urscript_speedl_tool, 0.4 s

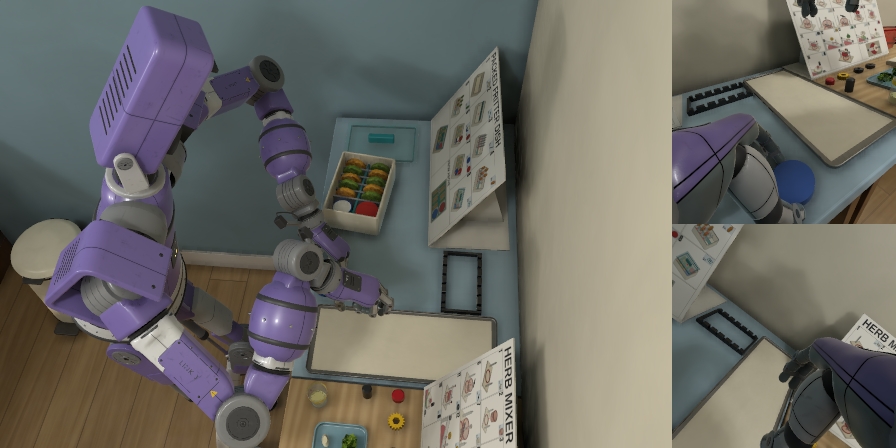R -40 1212 673, -1 100 0, 100 1 -6, 63, tips 15 8 125, 23 86 125, 6 85 126, -10 40 66. L -124 1381 839, -17 89 -42, -93 0 37, 34, tips 15 -14 124, 15 -81 125, 6 -44 74, -10 -40 66. Base. Camera 1395, -6 81 59, 100 8 0

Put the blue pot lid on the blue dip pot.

speedl(in_tool([0.000, 0.000, 0.000, 0.00, 0.00, 0.00]), a=5) # right
rq_move(88) # right
set_thumb([0.000, 0.000, 0.000]) # right
set_index([0.000, 0.000, 0.000]) # right
set_middle([0.000, 0.000, 0.000]) # right
set_ring([0.000, 0.000, 0.000]) # right
speedl(in_tool([0.000, 0.000, 0.000, 0.00, 0.00, 0.00]), a=5) # left
rq_move(208) # left
set_thumb([0.001, -0.007, 0.000]) # left
set_index([0.001, 0.009, 0.000]) # left
set_middle([0.000, 0.000, -0.008]) # left
set_ring([0.000, 0.000, -0.008]) # left
set_base([0.000, 0.000, 0.000])
